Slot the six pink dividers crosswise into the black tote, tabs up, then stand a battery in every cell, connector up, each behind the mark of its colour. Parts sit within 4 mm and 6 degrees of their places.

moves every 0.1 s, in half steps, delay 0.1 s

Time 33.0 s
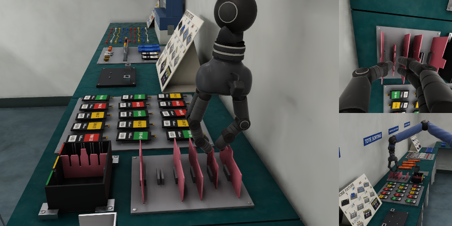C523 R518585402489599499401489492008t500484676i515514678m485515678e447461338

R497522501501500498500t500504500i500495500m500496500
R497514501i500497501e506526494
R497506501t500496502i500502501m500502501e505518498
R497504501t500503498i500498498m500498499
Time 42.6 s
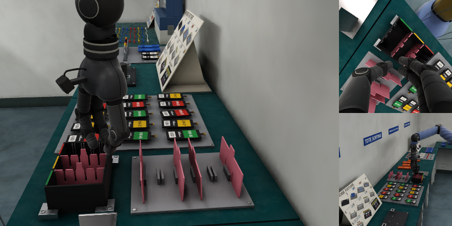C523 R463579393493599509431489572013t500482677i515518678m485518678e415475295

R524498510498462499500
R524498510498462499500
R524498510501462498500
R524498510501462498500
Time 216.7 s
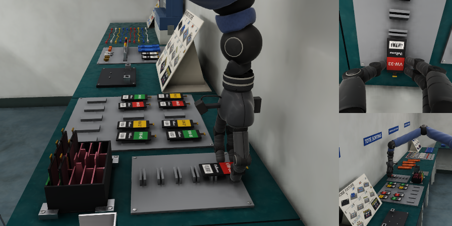C523 R529599403500600502491498600049t500464677i515535678m485535678e450474336

R499498502500502500500t500499500
R510500501500514500500
R521500501500524500500
R527500501500530500500
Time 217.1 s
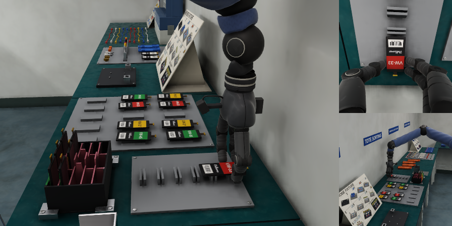C523 R531599403500600502500498600050t500463677i515536678m485536678e451475337

R527502501500530500500
R516500501500520500500
hold
hold
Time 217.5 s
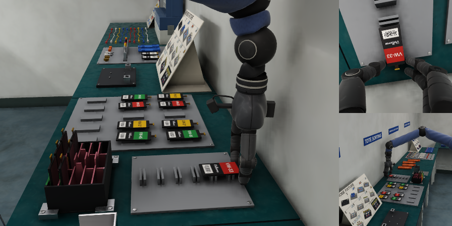C523 R536600403500600502514498599050t500463677i515536678m485536678e453477339

hold
hold
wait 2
R497496501500498500500
Rt500504500i500495500m500496500
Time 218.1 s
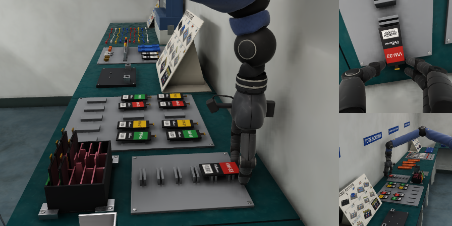C523 R535600403500600502514498599050t500463677i515536678m485536678e453477339

Rt500505500i500494500m500495500
Rt500505500m500495500
Rt500501500i500499500m500499500
Rt500502499i500497499m500499499
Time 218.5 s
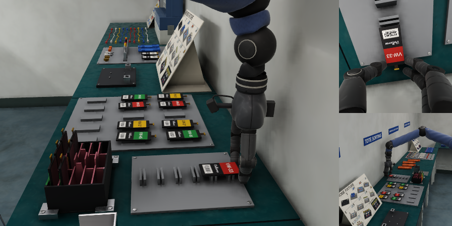C523 R535600403500600502513498599042t500467677i515532679m485531678e453477339

Rt500505498i500495498m500497499
R496494501t500505499
R491476501t500505499i500495499e497488501
R483454501
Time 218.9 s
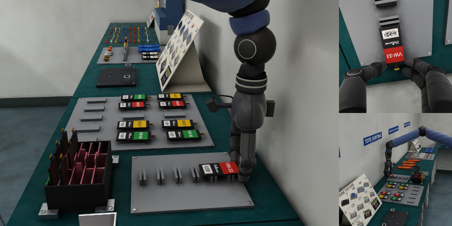C523 R535599403500600502513498599039t500468676i515531678m485529677e452476338

R466436499m500499500
R448430497500498500500i500494499
R434434495
R428446494e467478459
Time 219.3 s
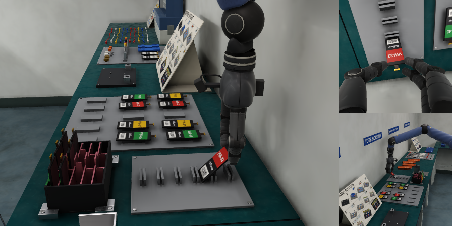C523 R527587403501600502513498599038t500469676i515531678m485528677e448471333

R430466493e472484465
R438478496
R444484496
R450478498
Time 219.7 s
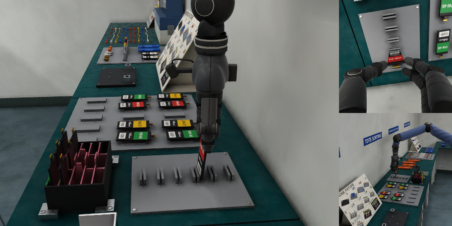C523 R512580401501600502512498599038t500469676i515531678m485528677e439467323

R456450500
R456424506499502502500e477470486
R433432511
R404456516499504502500
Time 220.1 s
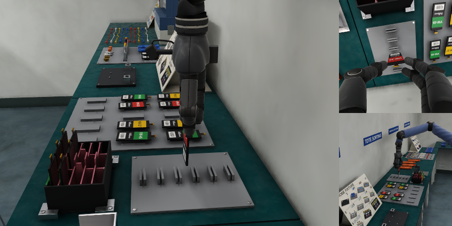C523 R502568402501600502513498599038t500469676i515531678m485528677e433462317

R389476515499504502500e470500464
R389478515499504502500e469498466
R389480517501504503500e470500469
R388484519501504503500e473498474
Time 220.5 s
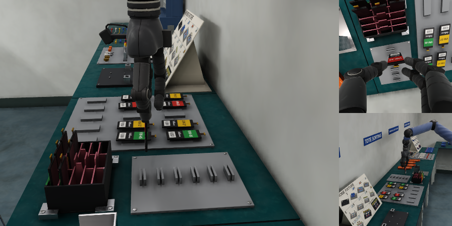C523 R479564405502600502517498599038t500469676i515531678m485528677e426462310

R386488518e470478481
R388492519e472476484
R397494516e478490484
R416496511e486504487
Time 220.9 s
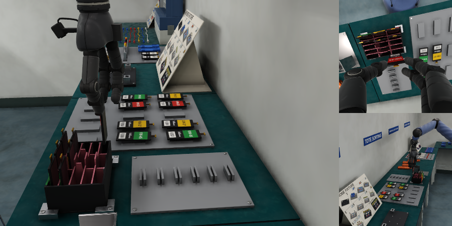C523 R459563408502600502517498598038t500469676i515531678m485528677e422457307

R451498509e492506491
R482498504
hold
hold
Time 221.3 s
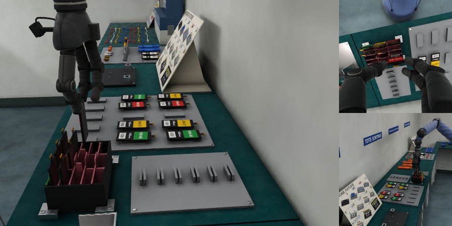C523 R450563409501600502518498598038t500469676i515531678m485528677e420457306

R497498503499500502500
hold
hold
R497496501
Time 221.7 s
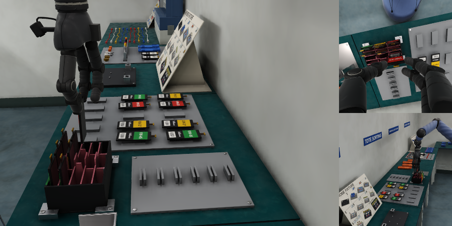C523 R450563409500600502518498598038t500469676i515531678m485528677e420457306

hold
hold
R495522502501500496500
R492546504
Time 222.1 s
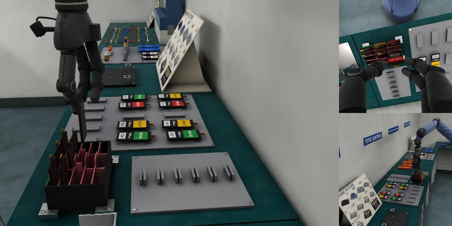C523 R450563409500600502518498598038t500469676i515531678m485528677e420457306

R492560504501500496500
R495558502e510530495
R495548502e508526494
R496536501e506522496
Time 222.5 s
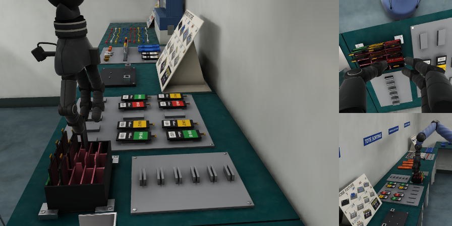C523 R449576410502600502518497598038t500469676i515531678m485528677e423462306

R497522501
R497514501
R497508501
R497508501
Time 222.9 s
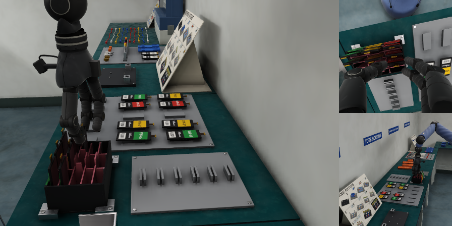C523 R449581410502600503517497598038t500469676i515531678m485528677e425465307

R497508501
R497506501
R497502501
hold
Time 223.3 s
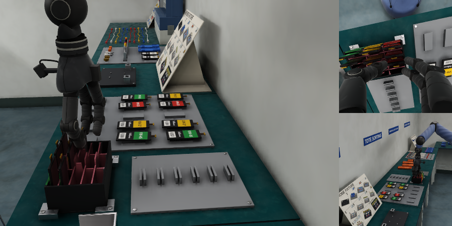C523 R449583410502600503517497598038t500469676i515531678m485528677e425466307

Ri500493498m500499500
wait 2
Rt500502500i500497499
Rt500501500i500500501m500501500
Rt500498500i500502500m500502500
Rt500497500i500503500m500504500
Rt500496500i500503500m500504500
Rt500498500i500502500
Rt500499500m500504501
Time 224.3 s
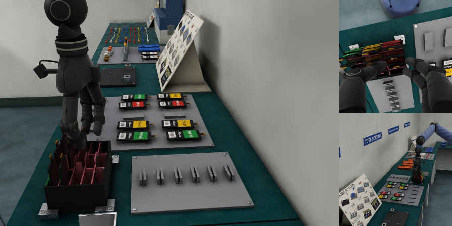C523 R449583410502600503517497598046t500465676i515535678m485531677e426466307

Rt500499500
R497494501m500503501
R497490501
R497480501
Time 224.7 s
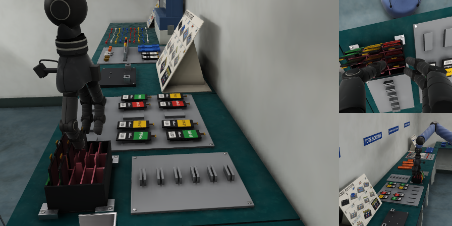C523 R449583410502600503517497598048t500464676i515535678m485534678e425466307

R497468501m500501500
R497456503
R497450503e484480492
R502450518t500499501i500501500m500501500e495472509
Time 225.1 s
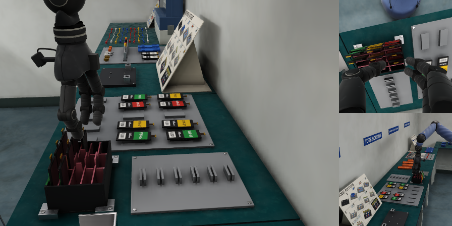C523 R449576410503600503518497598048t500464676i515535678m485535678e424464306

R510460546499498502500m500501500e521466539
R514470564499496504500t500499500e537466559
R517480567499496504500e539470564
R510486550
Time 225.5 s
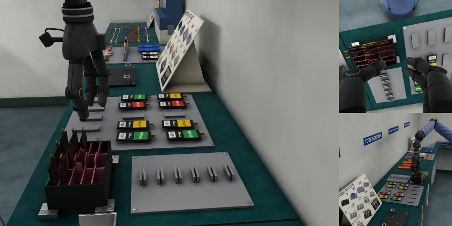C523 R452568419501600502516498599050t500463677i515536678m485536678e427456314

R502492524499498502500
hold
hold
hold
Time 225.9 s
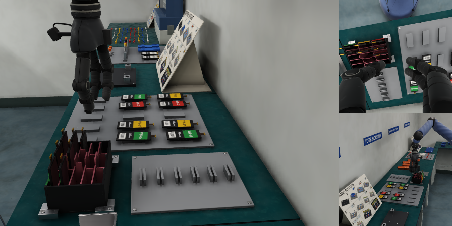C523 R453567424500600502515498599051t500463677i515536678m485536678e431453320

hold
hold
hold
hold
R515508537501498498500
